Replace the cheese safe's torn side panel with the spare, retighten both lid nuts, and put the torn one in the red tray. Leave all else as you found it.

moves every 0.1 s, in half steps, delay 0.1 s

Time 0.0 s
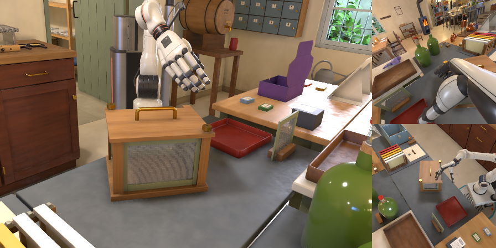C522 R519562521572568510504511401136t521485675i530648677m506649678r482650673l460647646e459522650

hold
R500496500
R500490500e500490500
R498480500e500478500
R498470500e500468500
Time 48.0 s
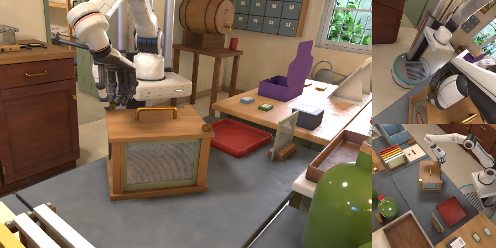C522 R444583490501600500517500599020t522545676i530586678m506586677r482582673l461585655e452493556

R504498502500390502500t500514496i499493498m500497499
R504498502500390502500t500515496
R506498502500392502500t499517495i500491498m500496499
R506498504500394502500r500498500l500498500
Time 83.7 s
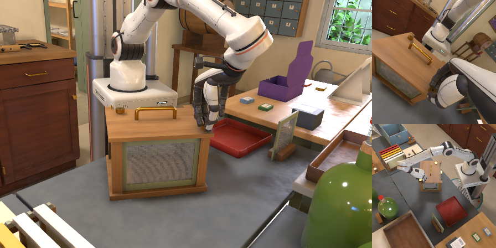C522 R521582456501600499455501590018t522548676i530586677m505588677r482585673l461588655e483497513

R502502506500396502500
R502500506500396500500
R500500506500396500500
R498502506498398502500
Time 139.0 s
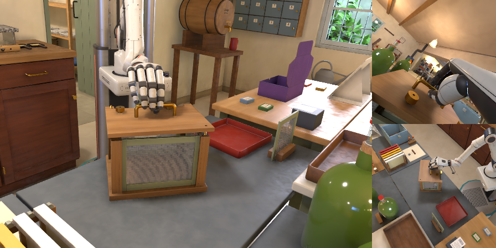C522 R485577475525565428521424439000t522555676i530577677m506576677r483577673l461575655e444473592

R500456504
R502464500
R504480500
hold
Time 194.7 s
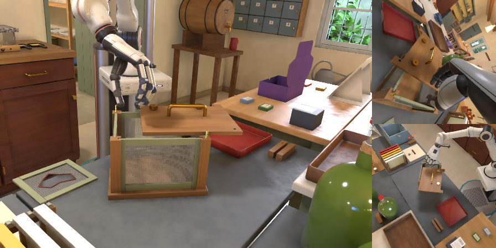C522 R466574471496595470600502493034t521539677i530594678m506594678r482595673l461598655e434478584

R561472520509550491500
R559478520509548491500
R557480520509544491500
R553482517506540492500
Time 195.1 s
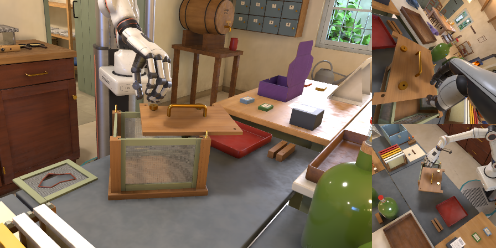C522 R478570476493598480590497457034t521539677i530594678m506594678r482595673l461598655e439472593

R549484517506538492500
R545488517506536494500
R543490517506534494500
R541490515506534494500
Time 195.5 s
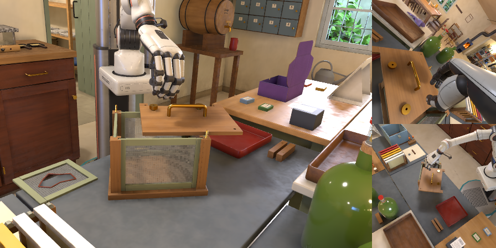C522 R489567479493599487574496433034t521539677i530595678m506594678r482595673l461598655e442469599

R539492514506532494500
R539494514506532494500
R537496514504532496500
R537498512504530496500
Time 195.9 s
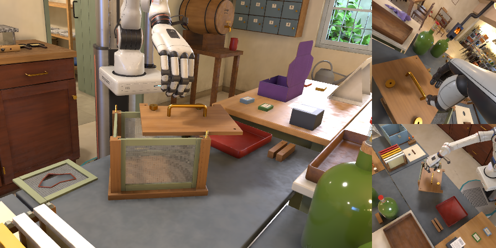C522 R498566482496600494554497416034t521539677i530595678m506594678r482595673l461598655e445468602

R537500512506530494500
R535506512506528494500
R529512512504524496500
R523512509502518498500
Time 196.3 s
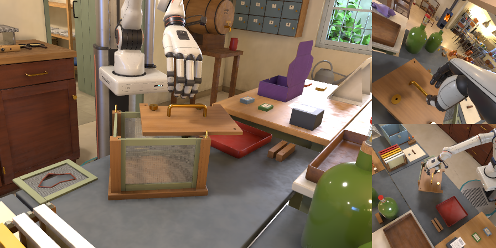C522 R506567485499600499535499406034t521539677i530595678m506594678r482595673l461598655e449469603

R516510507502510498500
R508508504
R502504504500502500500
hold
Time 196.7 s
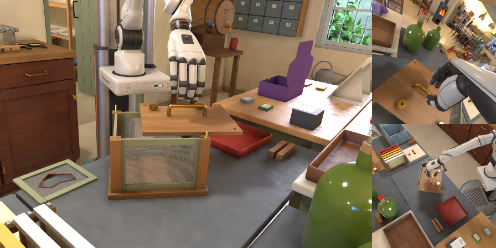C522 R510569486500600500528500404034t521539677i530595678m506594678r482595673l461598655e451469602

hold
R498498500
R498504500
R498512502
R498522502
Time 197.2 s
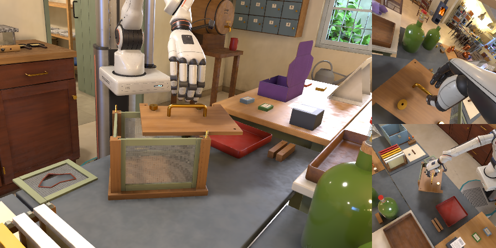C522 R510569486500600500528500404034t521539677i530595678m506594678r482595673l461598655e451470602

R498530502
R498534502
R498532502
R498526502
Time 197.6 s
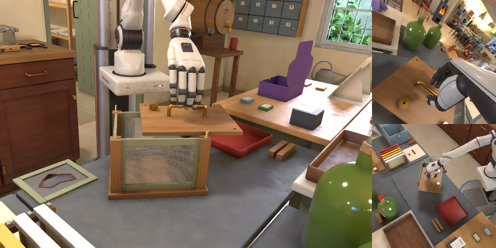C522 R509576486500600500528500404034t521539677i530595678m506594678r482595673l461598655e452471600

R498520502
R498510502
hold
hold
